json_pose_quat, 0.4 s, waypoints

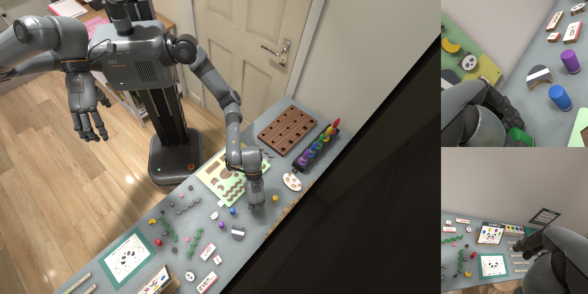R 498 2 462, 0 0 -100, 100 0 0, 96, tips 17 -13 122, 29 106 123, 6 107 125, -18 107 121. L 640 435 42, 1 1 -100, -99 -10 -1, 16, tips 16 -29 124, 25 -61 126, 6 -63 125, -13 -40 67. Base. Camera 935 311 967, -53 2 -85, 8 100 -3
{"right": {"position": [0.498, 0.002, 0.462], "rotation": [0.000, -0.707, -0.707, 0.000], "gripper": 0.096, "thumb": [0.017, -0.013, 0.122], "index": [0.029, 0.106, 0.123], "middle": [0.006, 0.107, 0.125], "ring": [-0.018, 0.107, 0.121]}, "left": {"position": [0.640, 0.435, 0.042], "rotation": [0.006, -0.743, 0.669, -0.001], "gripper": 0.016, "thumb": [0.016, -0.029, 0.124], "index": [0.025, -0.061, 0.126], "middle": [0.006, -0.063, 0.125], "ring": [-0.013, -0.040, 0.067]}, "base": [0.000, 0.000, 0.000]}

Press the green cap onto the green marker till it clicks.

{"left": {"rotation": [0.004, -0.743, 0.669, -0.003], "gripper": 0.001, "thumb": [0.017, -0.037, 0.122], "index": [0.024, -0.057, 0.124], "middle": [0.006, -0.060, 0.124], "ring": [-0.013, -0.040, 0.064]}}
